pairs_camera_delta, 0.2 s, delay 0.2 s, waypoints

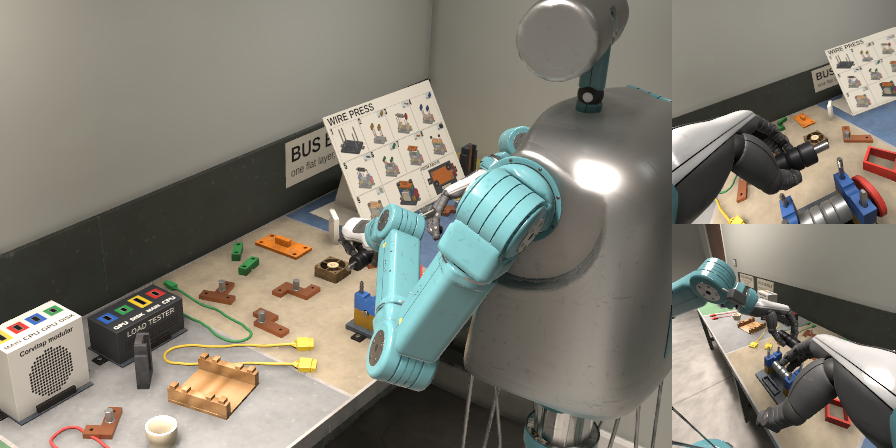R 240 21 1799, -9 98 -15, -99 -7 12, 72, tips 15 3 125, 24 90 126, 7 90 125. L 59 62 1805, 10 58 81, 79 45 -42, 25, tips 15 -25 124, 23 -66 126, 6 -65 125. Base. Camera 1002, 1 -90 -44

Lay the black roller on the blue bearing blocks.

R: position x=+0 y=+0 z=+0 rotation rx=+0.3 ry=+0.2 rz=+0.2 grip=+1 thumb thumb_x=+0 thumb_y=+0 thumb_z=+0 index index_x=+0 index_y=+0 index_z=+0 middle middle_x=+0 middle_y=+0 middle_z=+0 | L: position x=+31 y=+17 z=+6 rotation rx=+0.1 ry=-0.1 rz=+0.3 grip=-15 thumb thumb_x=+4 thumb_y=-29 thumb_z=-10 index index_x=-2 index_y=+16 index_z=-5 middle middle_x=-1 middle_y=+12 middle_z=-5 | base forward=+0 left=+0 turn_left=+0.0
